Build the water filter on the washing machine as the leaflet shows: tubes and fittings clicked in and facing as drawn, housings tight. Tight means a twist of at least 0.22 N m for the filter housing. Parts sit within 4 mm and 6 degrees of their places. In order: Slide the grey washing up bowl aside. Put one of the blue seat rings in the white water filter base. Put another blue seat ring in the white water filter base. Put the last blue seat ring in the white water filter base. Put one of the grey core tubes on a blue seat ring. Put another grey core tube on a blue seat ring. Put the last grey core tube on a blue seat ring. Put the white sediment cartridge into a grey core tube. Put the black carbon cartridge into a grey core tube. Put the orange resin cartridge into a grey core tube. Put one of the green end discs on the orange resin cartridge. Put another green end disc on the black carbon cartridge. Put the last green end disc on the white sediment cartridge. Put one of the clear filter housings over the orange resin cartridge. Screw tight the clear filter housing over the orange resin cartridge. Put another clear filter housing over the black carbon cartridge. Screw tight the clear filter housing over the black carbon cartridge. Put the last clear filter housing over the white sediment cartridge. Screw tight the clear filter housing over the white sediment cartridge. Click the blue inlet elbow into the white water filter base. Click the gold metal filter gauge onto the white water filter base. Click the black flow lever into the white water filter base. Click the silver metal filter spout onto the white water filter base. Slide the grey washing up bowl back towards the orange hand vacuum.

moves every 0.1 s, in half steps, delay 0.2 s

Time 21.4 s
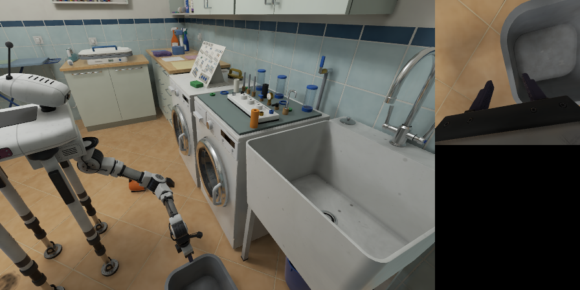C532 R458768409509599505550500413062e408711484

R474402542e507466551
R470406547499498504500e516438562
R469410551e521414570
R466412554501498504500e516402574
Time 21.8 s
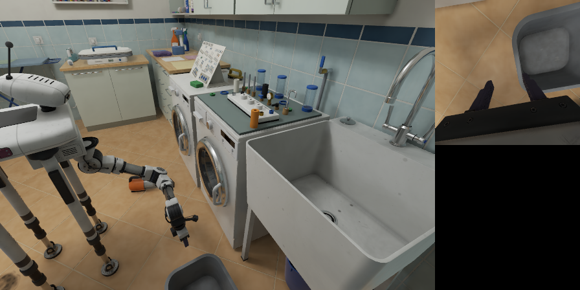C532 R453746417508600504551500414062e410703496

R463414557499498504500e508392574
R462416559499498504500e496386577
R461418561499496504500e487398567
R461418561e474414567
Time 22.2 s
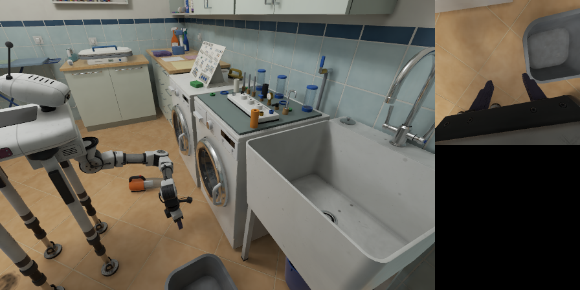C532 R445727430507600504552500415062e411680512

R461420563499498504500e468422561
R463420564498498506500e461418561
R461420563498498506500
R460418565499498504500e447432554
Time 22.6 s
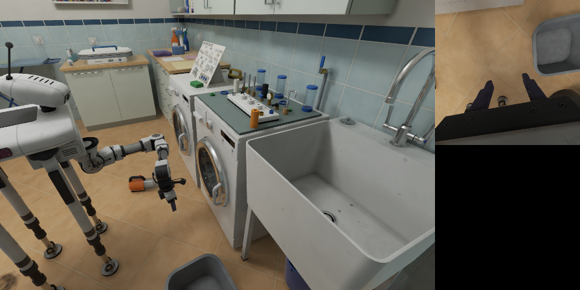C532 R437710443505600503554500416062e404662527

R462424565499496504500e437416553
R463418564e431422549
R465418562499498504500e427428544
R465418562499498504500e423432538
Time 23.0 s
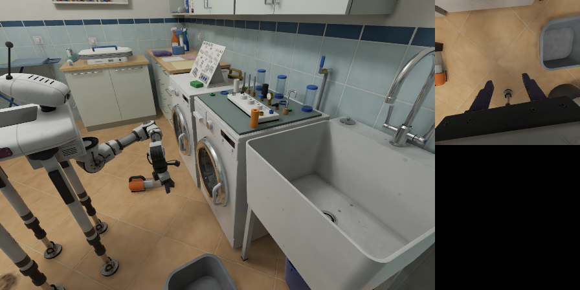C532 R428692457503600502555500417062e391646538

R466414560499498504500e426448535
R468414559499498504500
R473412557e432456520
R478414550499498502500e431442511
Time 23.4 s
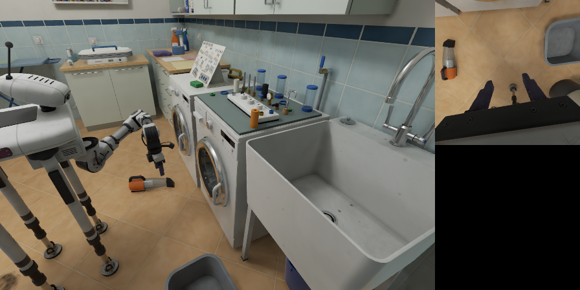C532 R421674471501600501556500417062e375635546

R480416542e448454504
R488428532e468472500
R492440525
R494452517
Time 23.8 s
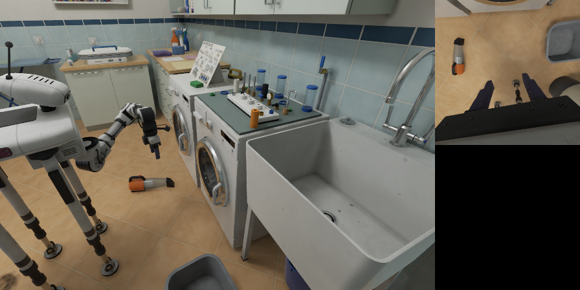C532 R416656480501600501557500418062e364626548

R498464512
R501482504
hold
R500500500
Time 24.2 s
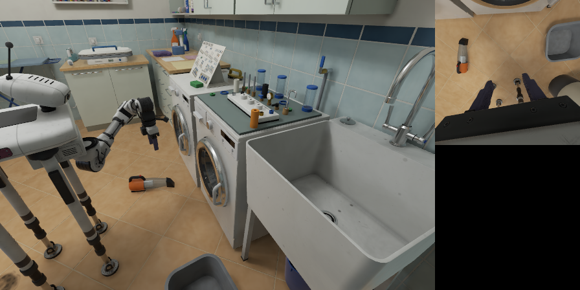C532 R416648483500600501557500418062e362623547

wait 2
R500498500
R500492500e500490500
R500484500e500482500
R500476500e500476500
R500472500e500472500
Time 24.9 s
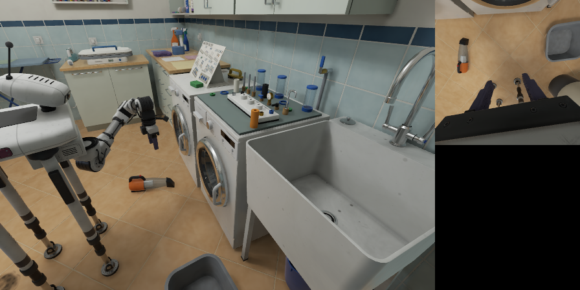C532 R416646483500600501557501418062e362621547

R500466500e500466500
R500460500e500462500
R500454500e501458498
R501452498e501456498
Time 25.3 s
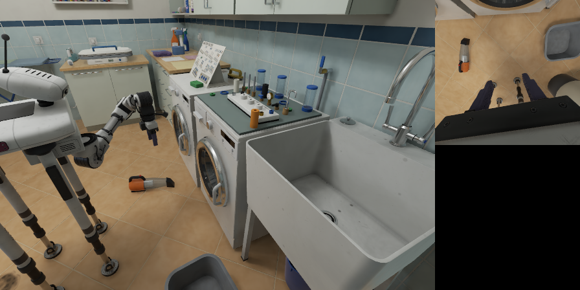C532 R416639483500600501557501418062e362614547

R500454500e501458498
R500460500e500460500
R500464500e499462502
R500462500e499460502
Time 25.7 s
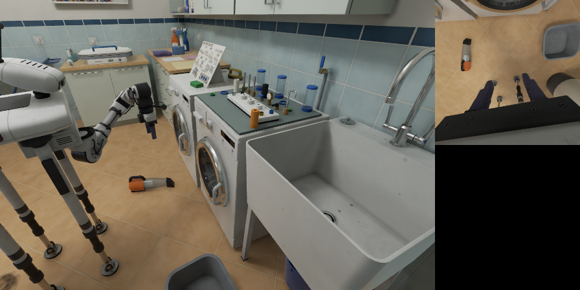C532 R416629483500600501557501418062e362605546

R500458500e500458500
R500456500e500458500
R500460500e500460500
R500460500e500460500
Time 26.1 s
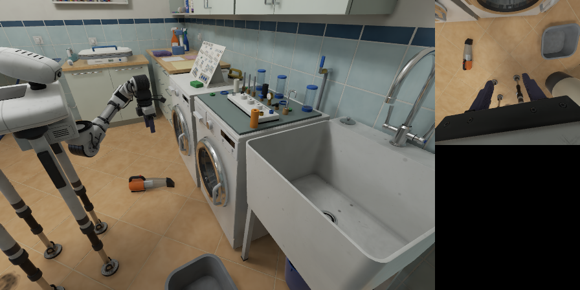C532 R416620483500600501557501418062e362596546

R500460500e500460500
R500462500e500460500
R500460500e500460500
R500458500e500460500
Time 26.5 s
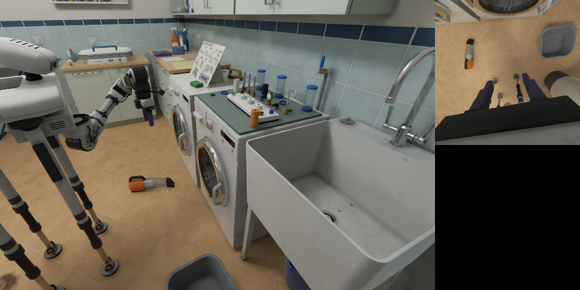C532 R416611483500600501557501418062e362587546

R500460500e500460500
R500462500e500460500
R500462500e500460500
R500460500e500460500
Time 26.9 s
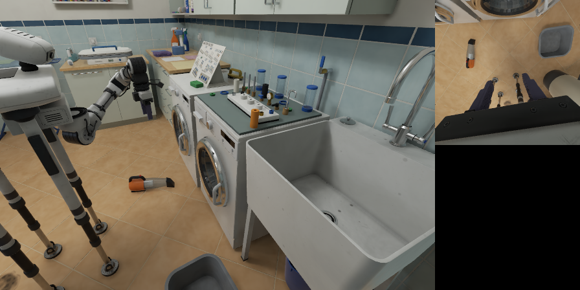C532 R416603483500600501557501418062e362578546

R500460500e500460500
R500460500e500460500
R500462500e500460500
R500458500e500460500
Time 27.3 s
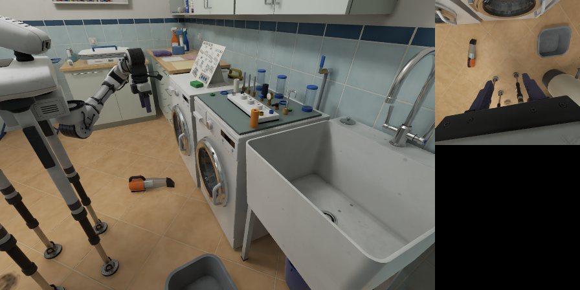C532 R416594483500600501557501418062e362569546

R500458500e500460500
R500460500e500460500
R500464500e500460500
R500460500e500460500
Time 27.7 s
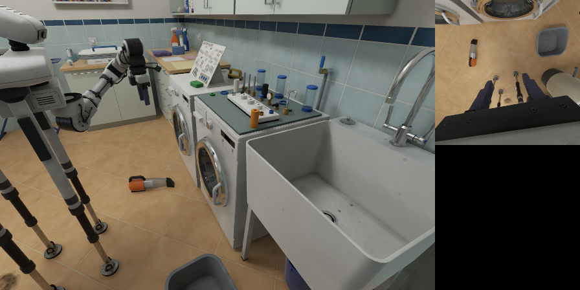C532 R416585483500600501557501418062e362560546

R500460500e500460500
R500460500e500460500
R500460500e500460500
R500458500e500460500
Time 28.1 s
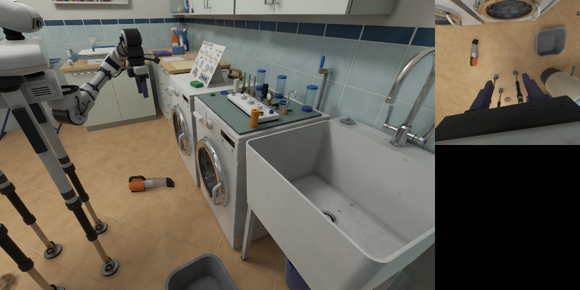C532 R416576483500600501557501418062e362552546

R500460500e500460500
R500462500e500460500
R500462500e500460500
R500460500e500460500
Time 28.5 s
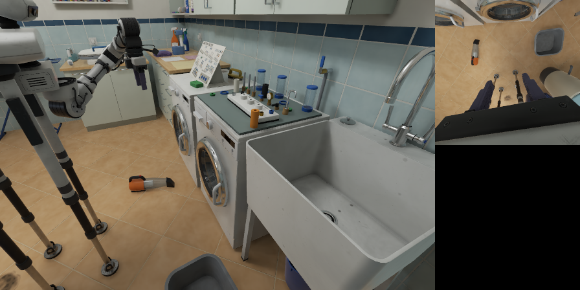C532 R416568483500600501557501418062e362543546

R500460500e500460500
R500460500e500460500
R500460500e500460500
R500462500e500460500
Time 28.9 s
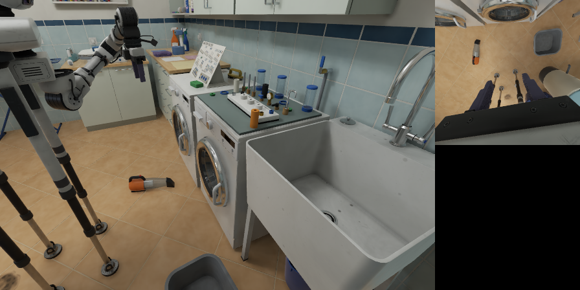C532 R416559483500600501557501418062e362534546

R500466500e499462502
R500470500e499464502
R500476500e499472502
R500484500e500482500
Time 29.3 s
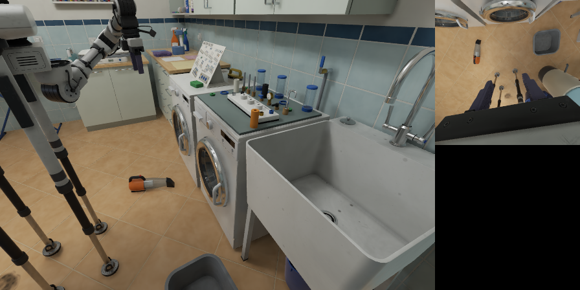C532 R416551483500600501557501418062e362526547

R500490500e500490500
hold
hold
hold
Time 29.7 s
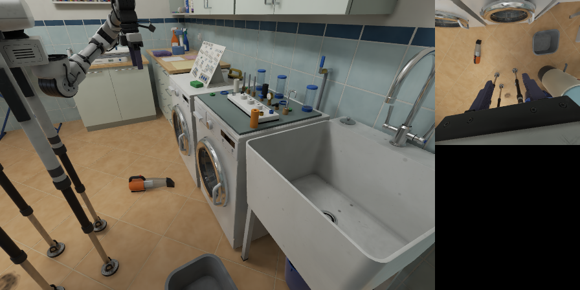C532 R416548483500600501557501418062e362523547

B501500500
B506500498
B514499496
B524498493
B534497490
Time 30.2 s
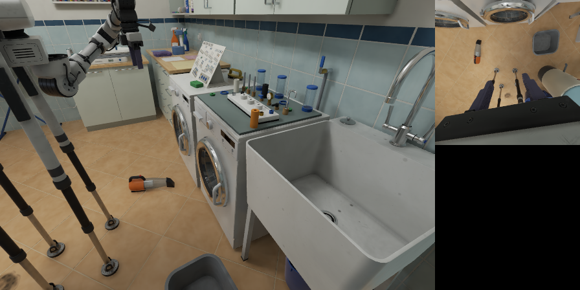C532 R417548483501600501557501418062e365523548

B542496488
B548496486
B554495485
B559494483
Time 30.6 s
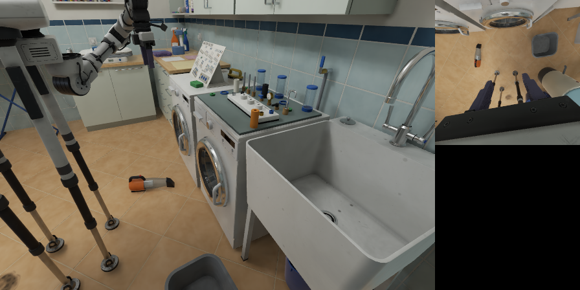C532 R432548486500600501554501416062e384523554

B564494481
B567494480
B568494480
B568494481
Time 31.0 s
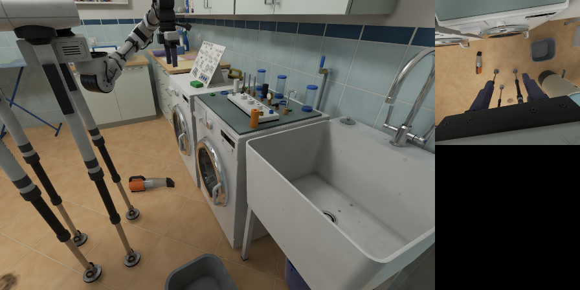C532 R458548491500600501549501413062e415523561

B568493481
B566493481
B562494481
B557495483
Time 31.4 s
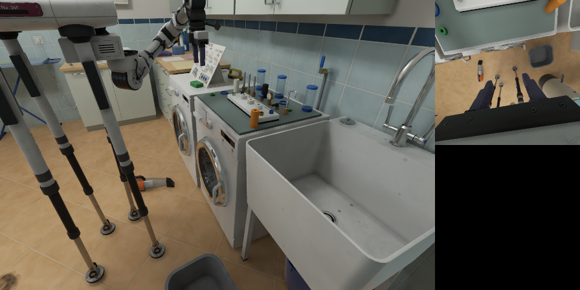C532 R488548495500600501544501410062e448523567

B552496485
B546496487
B538497489
B530497491
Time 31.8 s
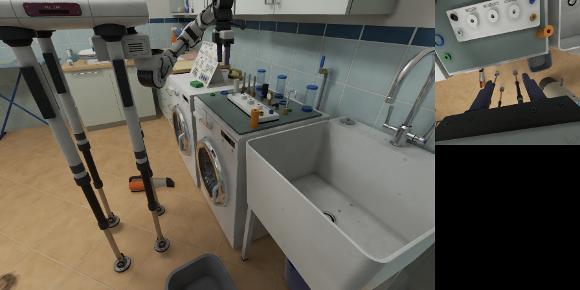C532 R512548497500600501540501408062e474523571

B521498494
B512499497
hold
hold
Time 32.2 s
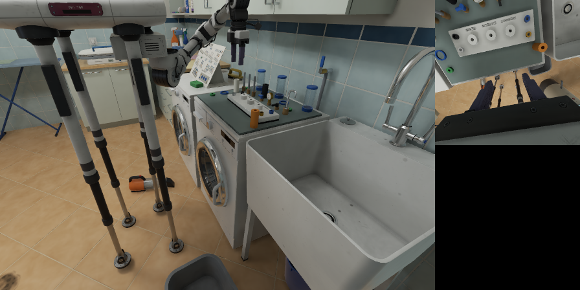C532 R524548497500600501537501407062e486523572

hold
hold
hold
hold
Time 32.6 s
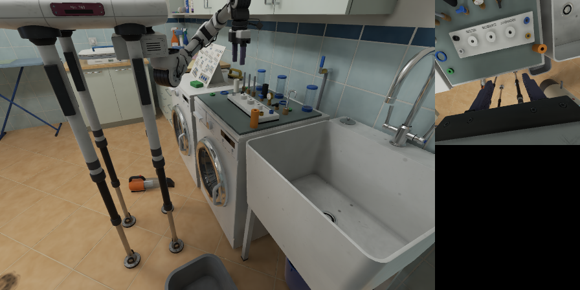C532 R524548497501600501537501407062e486523572

E500501
E508515
E522542
E539573
E549593
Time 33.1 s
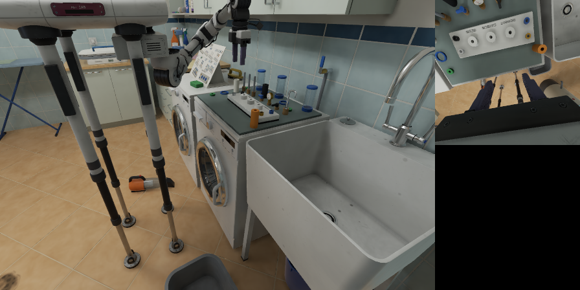C532 R524548497501600501537501407062e486523572

E549594
E537572
hold
hold
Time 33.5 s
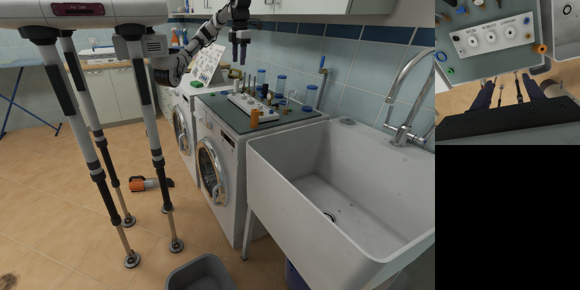C532 R524548497501600501537501407062e486523572

hold
hold
hold
hold
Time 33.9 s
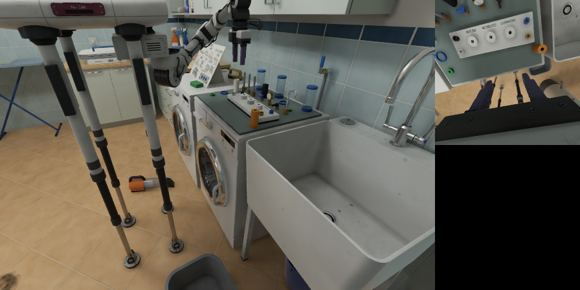C532 R524548497501600501537501407062e486523572

hold
R498504516500502500508
R496510535498506499500e477518523
R491522554498510499500e448516536
R489532571500514500500e423508542
R487540587500516500500e409514545
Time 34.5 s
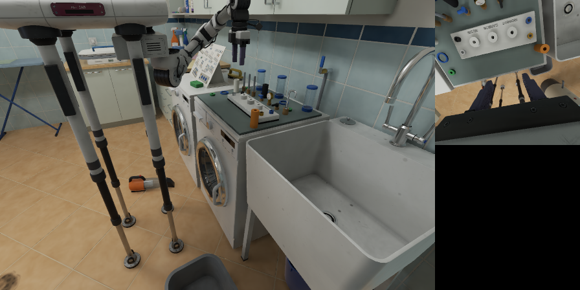C532 R523549502501600500534500406062e480526577

R486544595499516502500e403520543
R485546599499516502500e402518534
R486544597500518500500e405518527
R484544596500518500500e406514519
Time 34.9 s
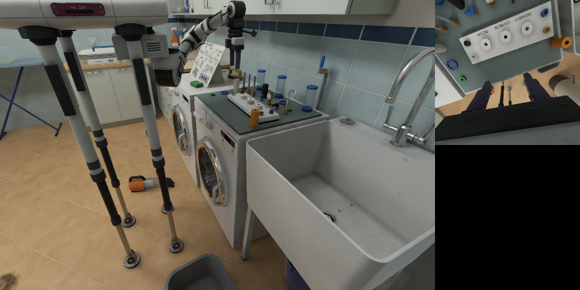C532 R521559522500600500523500403070e459530586

R486548597500518500500e409508509
R486550595502516501500e418514508
R487552593502516501500e435528508
R488556591500516500500e437520503
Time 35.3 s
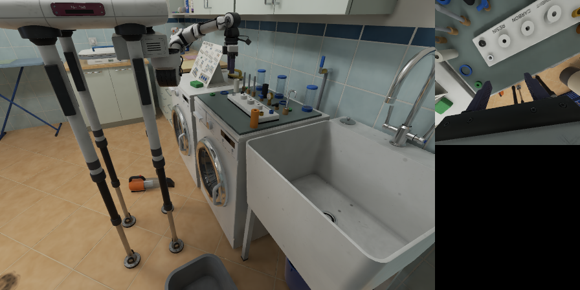C532 R517569543500600499510499400070e440533589

R486558591500516500500e442522500
R486560591500516500500e454538504
R487564587500516500500e464550506
R490564579502514501500e470550506
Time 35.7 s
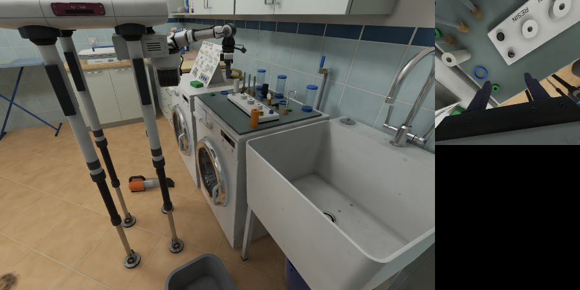C532 R514581564500600499498499400070e428540590

R492560569503512499500e478540502
R493554555501510498500
R494550538500508500500
R497540525
